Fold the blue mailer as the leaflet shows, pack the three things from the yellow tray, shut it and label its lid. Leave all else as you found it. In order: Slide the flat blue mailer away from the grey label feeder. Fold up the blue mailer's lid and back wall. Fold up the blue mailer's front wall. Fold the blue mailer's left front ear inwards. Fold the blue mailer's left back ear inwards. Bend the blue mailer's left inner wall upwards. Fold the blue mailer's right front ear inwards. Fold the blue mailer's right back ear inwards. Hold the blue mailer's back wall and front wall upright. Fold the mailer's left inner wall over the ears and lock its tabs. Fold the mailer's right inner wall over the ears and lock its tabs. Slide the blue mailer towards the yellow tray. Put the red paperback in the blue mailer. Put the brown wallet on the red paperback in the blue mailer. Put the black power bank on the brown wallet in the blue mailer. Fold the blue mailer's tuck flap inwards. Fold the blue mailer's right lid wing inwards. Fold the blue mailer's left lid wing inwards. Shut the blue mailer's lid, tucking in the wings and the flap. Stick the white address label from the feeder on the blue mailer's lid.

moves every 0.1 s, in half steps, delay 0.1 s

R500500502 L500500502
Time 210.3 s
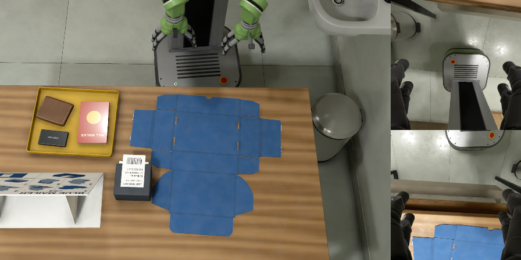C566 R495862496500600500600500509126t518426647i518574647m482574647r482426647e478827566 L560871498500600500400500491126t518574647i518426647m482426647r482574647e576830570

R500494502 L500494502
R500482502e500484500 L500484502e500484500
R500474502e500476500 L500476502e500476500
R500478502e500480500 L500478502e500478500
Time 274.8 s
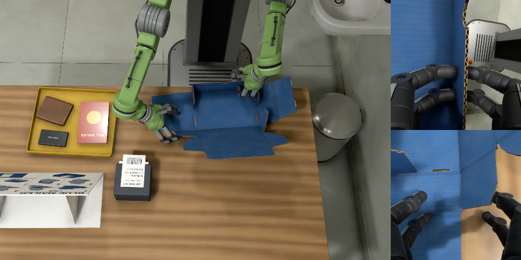C566 R496888426563578505507501400080t518452646i518548647m482548646r482454647e479826496 L560888465477596518494480598000t518510629i518495629m482494630r482509630e590830530

R529500570499498506500r500498500
R559498547500498508500r500497501
R579498526500500508500i500497500
R587498515500500510500i500497500
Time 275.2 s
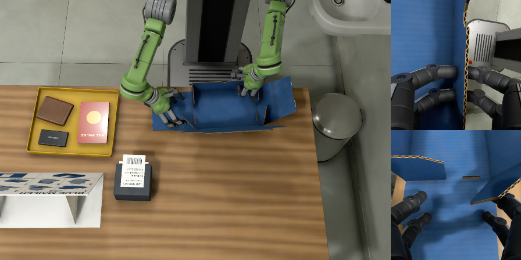C566 R500888439560580503506500400082t518452646i518550646m482548646r482454646e485832512 L560888466478596518494480598000t518510629i518495629m482494630r482509630e590830530

R592496509499498513500r500499500
R588494508499498515500
R554494505t500499500
R519496504 Lt500492496i500519485m500520482
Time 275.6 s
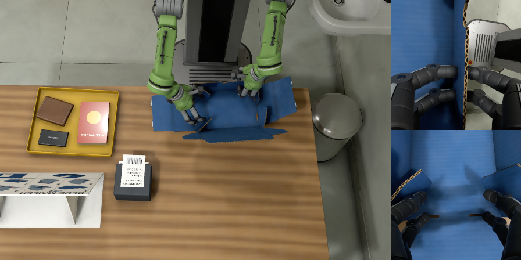C566 R520888442551586504507500400077t518453646i518547646m482548646r482451647e492833517 L560888465478596518494480598000t518510629i518495629m482494630r482509630e590830530

Rr500501499
Rt500499500i500501500
R500498502498500500500
Rt500498500i500502500
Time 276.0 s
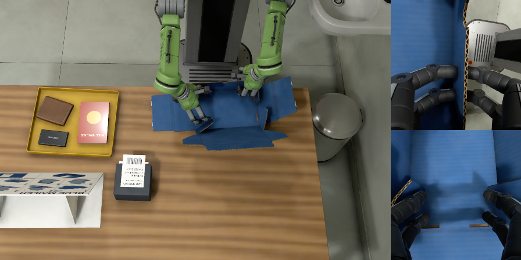C566 R522888442550586504507500400078t518453646i518546646m482548646r482452646e493833517 L560888465478596518494480598000t518510629i518495629m482494630r482509630e590830530

R480500502499500496500
R443500502502500489500
R416500499503500483500
R407500495501498477500
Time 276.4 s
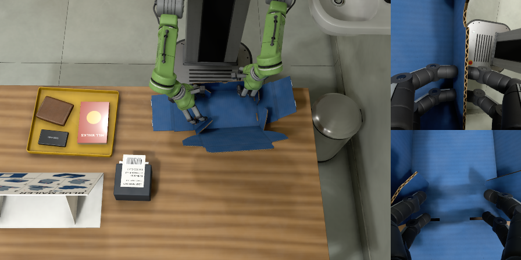C566 R519888442552585503507500400079t518452646i518547646m482548646r482452646e491833517 L560888465477596518494480598000t518510629i518495629m482494630r482509630e590830530

R421502484502494469500t500500501
R446502466504492460500t500501500
R464502456506492458500r500500501
R479500470503496473500r500500501
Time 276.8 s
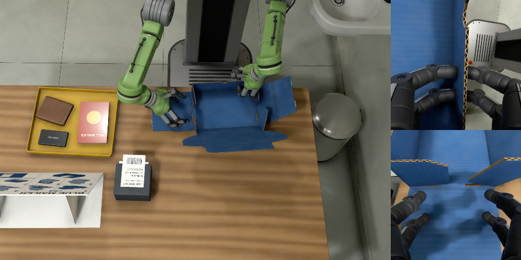C566 R501888438571570508511500401081t518451647i518548646m482548646r482452646e481829505 L560888466477596518494480598000t518510629i518495629m482494630r482509630e590830530

R494498489500500490500
hold
R503496504498500502500
hold
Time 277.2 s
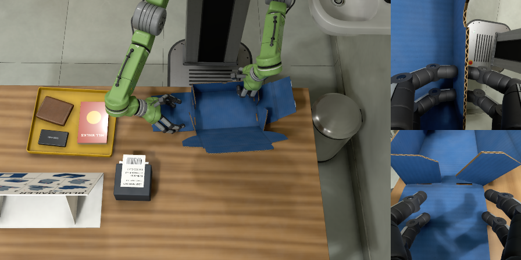C566 R499888434580559510513500401080t518452647i518548646m482548646r482452647e475826496 L560888465478596518494480598000t518510629i518495629m482494630r482509630e590830530

hold
Rt500493500i500507500m500508500r500493500
Rt500475497i500525497m500525497r500475497
Rt500459489i500538491m500538491r500458489
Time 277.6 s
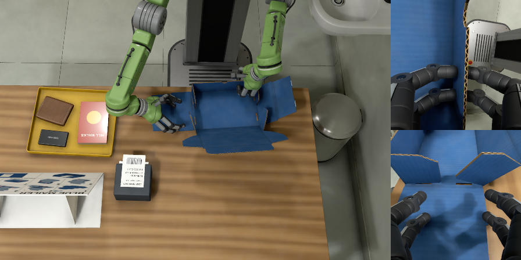C566 R499888434579560510513500401081t518452647i518548646m482548646r482452647e475826497 L560888465478596518494480598000t518510629i518495629m482494630r482509630e590830530

Rt500459483i500544483m500544483r500457484
Rt500473484i500531484m500531484r500470484
hold
hold
